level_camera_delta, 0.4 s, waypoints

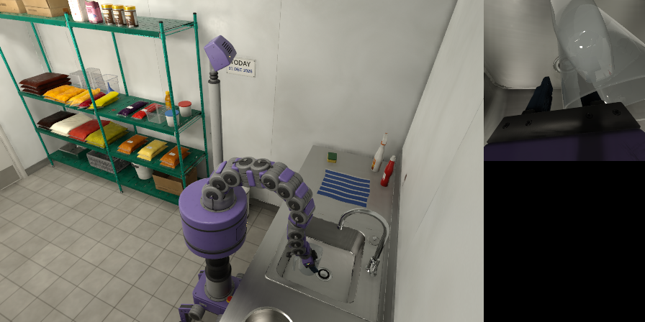R 380 1326 938, 49 87 5, 2 -7 100, 47. Base. Camera 1425, 0 57 82, 100 0 0

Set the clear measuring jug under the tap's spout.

R500500500500500500453 B500500500
